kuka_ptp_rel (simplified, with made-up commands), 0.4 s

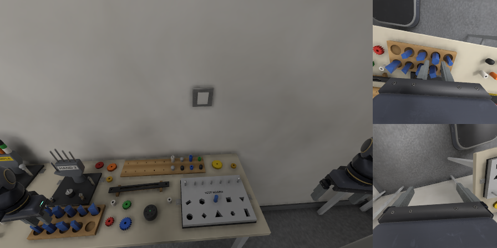R joints 20 1 -30 97 -13 67 -35, 268 -526 153, 0 0 -100, 19 98 0, 110. L joints 22 7 -17 107 -16 54 -28, 315 460 86, 0 -1 -100, -5 100 0, 30. Torso joints 411. Base. Camera 58 -8 659, 79 -8 -60, -9 -100 0

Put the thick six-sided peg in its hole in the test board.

L: PTP_REL {A1 0.14, A2 0.18, A3 -0.11, A4 0.03, A5 0.09, A6 -0.27, A7 -0.22}
